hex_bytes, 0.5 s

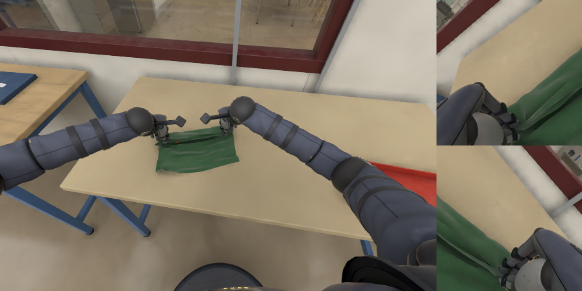R 26 549 502, 0 100 2, -25 -2 97, 0, tips 15 38 125, 22 50 126, 5 49 125, -12 47 122, -28 49 109. L -196 548 464, 0 100 2, 7 2 -100, 0, tips 15 -36 126, 22 -49 125, 4 -48 126, -12 -47 121, -28 -49 109. Base. Camera 587, 0 79 62, 100 0 0

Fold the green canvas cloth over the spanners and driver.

81379189E800800800FFF80080080080080080080080080080080080080080080080D86A8A3800800800FFF800800800800800800800800800800800800800800800800800800
